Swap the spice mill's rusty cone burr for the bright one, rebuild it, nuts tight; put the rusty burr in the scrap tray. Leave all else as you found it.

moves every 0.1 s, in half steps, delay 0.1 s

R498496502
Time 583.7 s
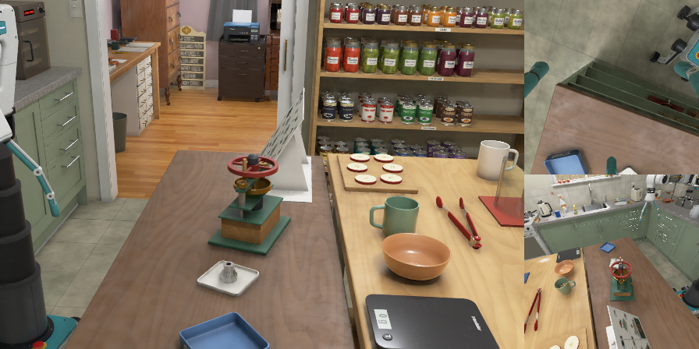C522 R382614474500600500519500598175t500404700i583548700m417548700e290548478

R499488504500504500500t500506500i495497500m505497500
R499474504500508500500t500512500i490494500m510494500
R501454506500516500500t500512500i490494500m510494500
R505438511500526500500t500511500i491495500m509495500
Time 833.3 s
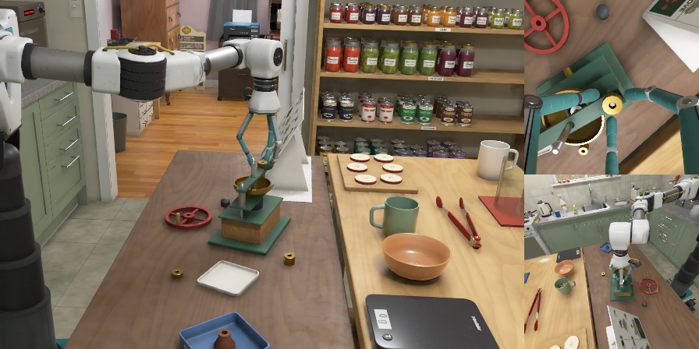C522 R501632604500600500594500535038t500475700i522513700m478513700e435559539

R496498501500350500500
R497498503500350500500e498496502
R497498503500350500500
R497496503500352500500
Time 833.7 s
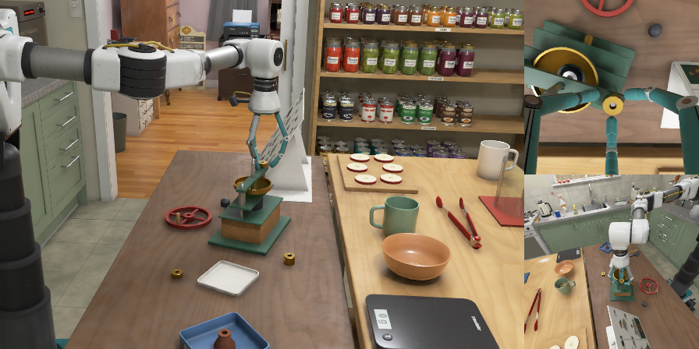C522 R501632604500600500533500594038t500475700i522513700m478513700e435558539

R497498503500352500500e498492502
R497498503500352498500
R498498500500350498500
R498496500500350500500
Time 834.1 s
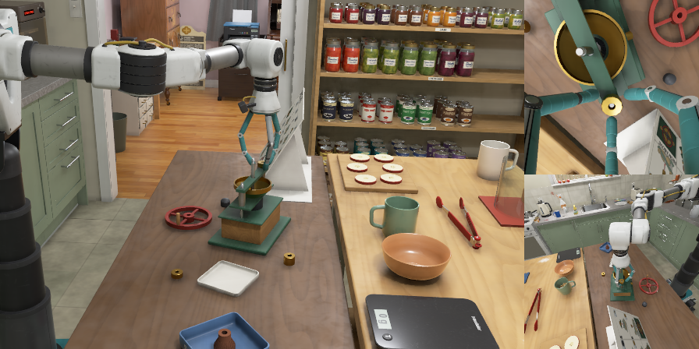C522 R501632604500600500440500580038t500475700i522513700m478513700e435557539

R498496500500350500500e501494506
R497498503500352500500t500504500i497498500m503498500
R497498503500352498500t500506500i495497500m505497500
R497498503500352498500t500506500i495497500e500496502
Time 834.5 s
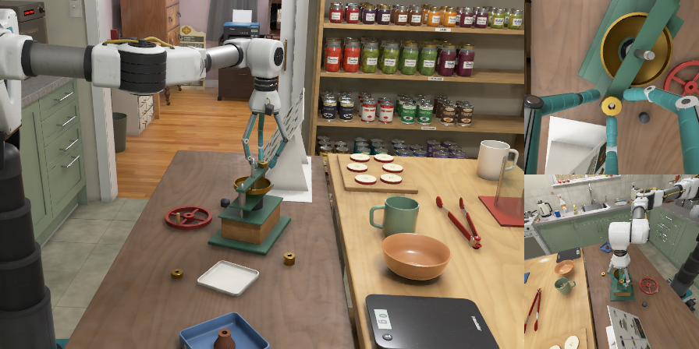C522 R501632604500600500401500517031t500479700i519511700m481511700e435557539

R496498501500350500500t500504500i495497500m505497500
R498496500500358500500t500505498i494497498m506497498
R497498503500400500500t500511496i487493495m513492495
R497498503500458500500t500517494i482490492m520489492
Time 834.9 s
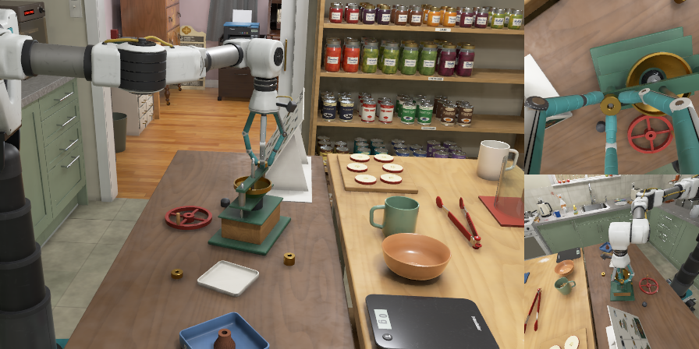C522 R501632604500600500419500441022t500482699i514508699m484509699e435556539

R495496503500532500500t500514495i485491494m518491493e498498502
R495496503500592500500t500512496i488493495m516492494
R494496501500630500500t500513496i485493495m517490494
R496496501500644500500t500512497i485495496m513490495e501500504
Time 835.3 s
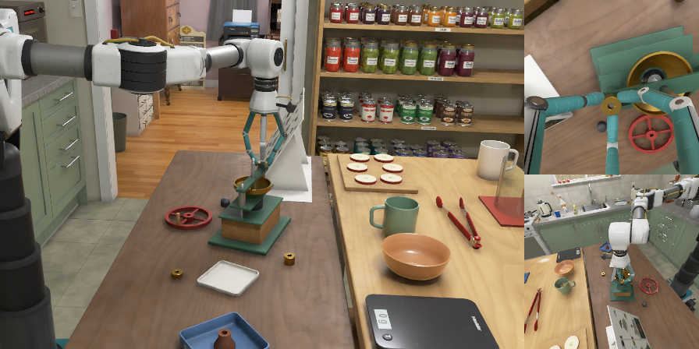C522 R501632604500600500404500474021t500483699i515506698m486510699e435557539

R496496501500648500500i484496495m512489495
R496496501498648500500t500514496i482495494m515488494
R497496503500650500500t500515495i481493493m518486492
R497498503500650500500i480491493m519486492e499506504
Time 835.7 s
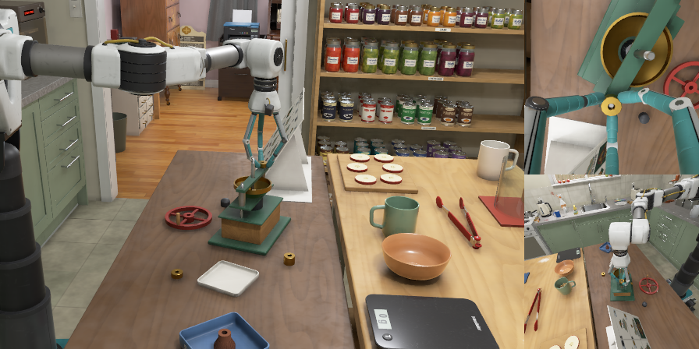C522 R501632604500600500417500556021t500484699i514507699m485510699e435557539

R497496503500650500500t500515495i480492492
R498496502500648500500
R498496502498648500500e497502507
R498496502500650500500
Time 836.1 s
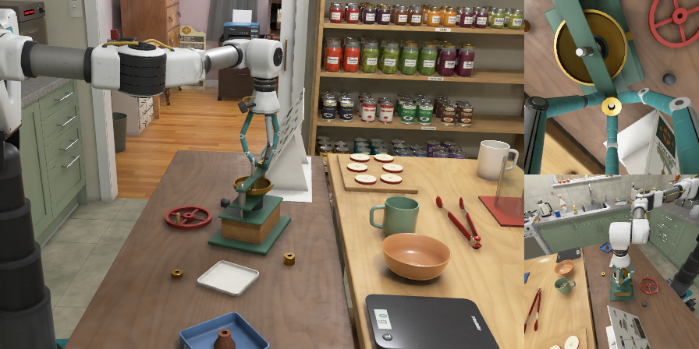C522 R501632604500600500489500599021t500484699i514507699m485510699e435558539

R498496500500650500500
R498496500500650500500
R500498500500650500500e499506504
R500498500498650500500i479493492m518485491
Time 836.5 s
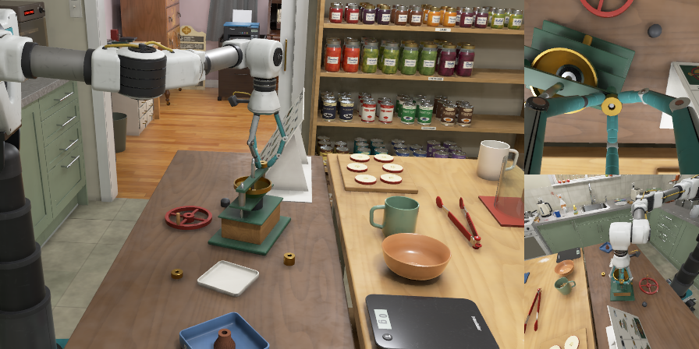C522 R501632604500600500570500572021t500484699i514507699m485510699e435559539

R498496500500650500500
R498496498500648500500e501508504
R498496498500648500500
R498496498498650500500e497506505
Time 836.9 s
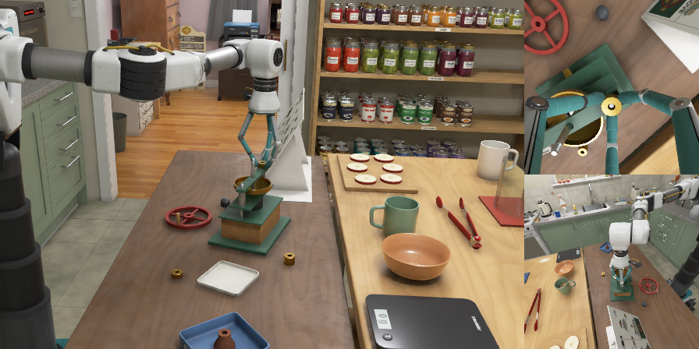C522 R501632604500600500598500483021t500484699i514507699m485509699e435560539

R498496498498650500500
R498496498498650500500e497504505
R496496499500650498500
R495496497500650498500
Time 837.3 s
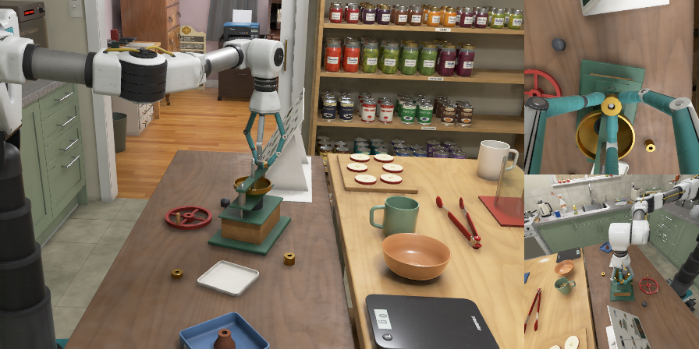C522 R502632604500600500550500413021t500484699i514507699m485509699e435561540

R495496497500648500500e499512504
R496496499500642500500t500511496i484495494m514489494
R496496499500604500500t500504499i494499499m505496499
R494496499500558500500t500499500i501500500m500501500
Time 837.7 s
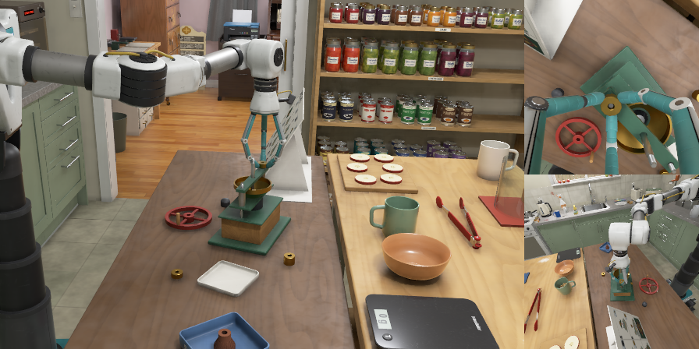C522 R502632604500600500483500401022t500483699i514507699m484509699e434564539

Ri501501500m499501500
Rt500499500i501502500m498501500
R497498503498502500500t500499500i501502500m498501500
Rt500496500i505504500m495502500
